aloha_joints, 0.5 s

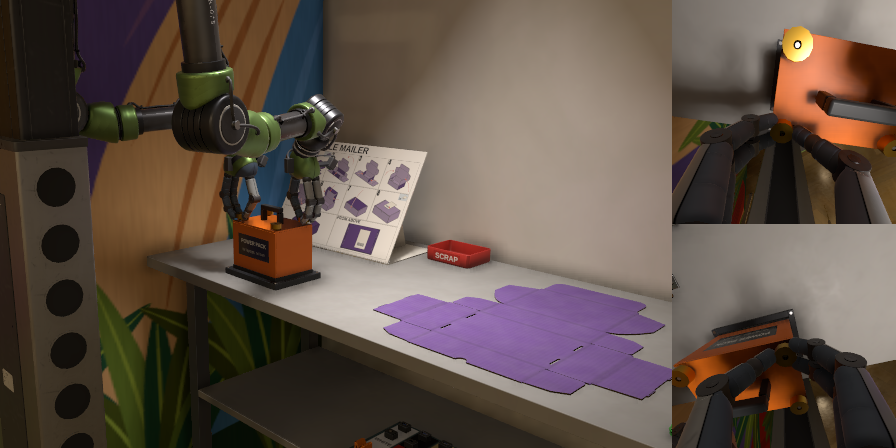R joints -14 0 95 36 -80 110, 464 -63 946, 0 -1 -100, -15 -99 1, 13, tips 0 -16 144, 12 14 145, -12 15 145. L joints -17 -11 105 37 -81 109, 382 62 944, -1 1 -100, 6 -100 -1, 13, tips 0 16 144, 12 -15 146, -12 -15 146. Torso joints 813. Base. Camera -584 -1236 1285, 68 70 -22, 72 -70 1
[-0.294, -0.189, 1.838, 0.649, -1.413, 1.902, 0.11, 0.000, 0.016, 0.144, 0.012, -0.015, 0.146, -0.012, -0.015, 0.146, -0.241, 0.000, 1.653, 0.635, -1.390, 1.925, 0.11, 0.000, -0.016, 0.144, 0.012, 0.014, 0.145, -0.012, 0.015, 0.145, 0.813, 0.000, 0.000, 0.000]

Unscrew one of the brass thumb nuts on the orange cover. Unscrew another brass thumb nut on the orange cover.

[-0.315, -0.235, 1.879, 0.585, -1.248, 2.122, 0.15, 0.000, 0.019, 0.144, 0.012, -0.018, 0.146, -0.012, -0.018, 0.146, -0.227, 0.047, 1.602, 0.683, -1.551, 1.713, 0.15, 0.000, -0.019, 0.144, 0.012, 0.017, 0.145, -0.012, 0.018, 0.145, 0.813, 0.000, 0.000, 0.000]
